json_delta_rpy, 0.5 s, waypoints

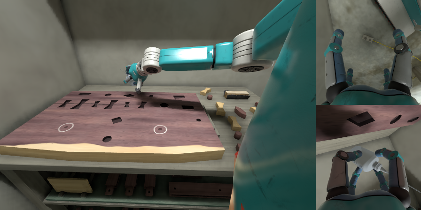R 609 -475 922, 83 -21 -52, 55 17 82, 38, tips 0 -28 123, 29 0 123, 0 23 123, -29 0 122. L 44 375 464, 0 0 -100, 0 -100 0, 126, tips 0 73 123, 73 0 123, 0 -73 123, -73 0 123. Base. Head -52 30. Camera 131 -71 1126, 53 -68 -50, -79 -61 0

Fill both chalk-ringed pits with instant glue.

{"right": {"position": {"x": -27.9, "y": -52.3, "z": -1.3}, "rotation": {"roll": 15.0, "pitch": 1.2, "yaw": -15.8}, "grip": 0.18, "thumb": {"thumb_x": 0.0, "thumb_y": 5.3, "thumb_z": -1.8}, "index": {"index_x": -7.0, "index_y": 1.0, "index_z": -2.0}, "middle": {"middle_x": -1.0, "middle_y": -6.0, "middle_z": -2.7}, "ring": {"ring_x": 7.0, "ring_y": 1.0, "ring_z": -2.0}}, "left": {"position": {"x": 0.1, "y": -0.2, "z": 0.0}}}
